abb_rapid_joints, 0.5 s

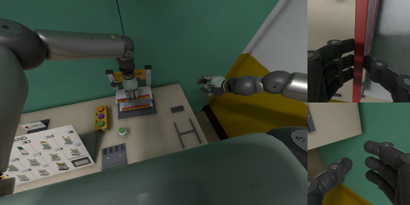R joints 58 100 -81 133 -24 -20 108, 481 -388 282, 68 15 -72, 73 -7 68, 16, tips 0 -18 145, 23 16 147, 0 16 147, -23 16 147. L joints 101 2 -120 76 -67 27 -19, 530 9 226, -17 1 -98, 98 -5 -18, 5, tips 0 13 144, 23 -11 146, 0 -10 146, -23 -10 146. Torso joints 922. Base. Camera 123 -19 785, 52 -12 -84, -23 -97 0
T_ROB_R: MoveAbsJ [58.1,100.4,-81.2,132.7,-24.3,-20.4,108.3], vmax, fine, tool0;
T_ROB_R: g_MoveTo 16.4;
T_ROB_R: Set_thumb [0.0,-17.9,144.9];
T_ROB_R: Set_index [23.0,15.8,146.7];
T_ROB_R: Set_middle [0.0,16.1,146.6];
T_ROB_R: Set_ring [-23.0,15.8,146.5];
T_ROB_L: MoveAbsJ [101.4,2.2,-120.2,76.1,-67.1,27.3,-19.2], vmax, fine, tool0;
T_ROB_L: g_MoveTo 5.4;
T_ROB_L: Set_thumb [0.0,12.6,143.9];
T_ROB_L: Set_index [23.0,-11.2,145.7];
T_ROB_L: Set_middle [0.0,-10.5,145.8];
T_ROB_L: Set_ring [-23.0,-9.8,146.1];
Set_torso [922.4];
Set_base [0.0,0.0,0.0];

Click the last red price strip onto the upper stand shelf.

T_ROB_R: Set_thumb [0.0,-18.3,145.2];
T_ROB_R: Set_index [23.0,16.3,146.1];
T_ROB_R: Set_middle [0.0,16.5,146.0];
T_ROB_R: Set_ring [-23.0,16.2,145.9];
T_ROB_L: MoveAbsJ [100.8,1.6,-121.3,74.9,-65.6,25.9,-21.2], vmax, fine, tool0;
T_ROB_L: g_MoveTo 0.0;
T_ROB_L: Set_thumb [0.0,-19.8,124.6];
T_ROB_L: Set_index [23.0,7.8,136.5];
T_ROB_L: Set_middle [0.0,10.1,135.1];
T_ROB_L: Set_ring [-23.0,12.2,134.8];
Set_base [0.0,0.1,0.0];
